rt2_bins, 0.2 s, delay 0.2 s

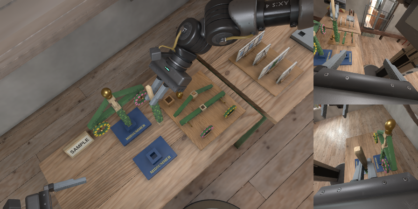R 565 -90 1017, -10 78 -62, 99 14 1, 11. L 401 184 1038, -18 -90 -40, -98 15 10, 110. Base. Camera 276 -25 1594, 42 -11 -90, -51 -85 -13

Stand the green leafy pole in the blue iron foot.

0 105 152 127 128 128 128 255 128 128 128 128 128 128 0 128 128 128
